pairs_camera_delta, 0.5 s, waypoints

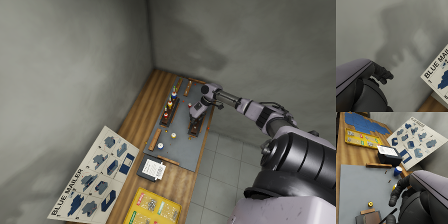R 176 58 937, 8 60 79, -88 41 -22, 6, tips 15 31 109, 22 60 110, 5 43 72, -11 40 64, -27 38 58. L -434 444 428, 0 50 87, 81 51 -29, 96, tips 15 12 123, 26 -105 124, 5 -106 125, -16 -106 122, -40 -102 103. Base. Head -54 60. Camera 987, 0 -50 -87

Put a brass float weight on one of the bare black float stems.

R: position x=+0 y=-10 z=-16 grip=+7 thumb thumb_x=+0 thumb_y=-3 thumb_z=+0 index index_x=+1 index_y=+6 index_z=+0 middle middle_x=+0 middle_y=+0 middle_z=+2 ring ring_x=+0 ring_y=+0 ring_z=+2 little little_x=+0 little_y=+0 little_z=+1 | L: position x=+0 y=+0 z=+0 thumb thumb_x=+0 thumb_y=+0 thumb_z=+0 index index_x=+0 index_y=+0 index_z=+0 middle middle_x=+0 middle_y=+0 middle_z=+0
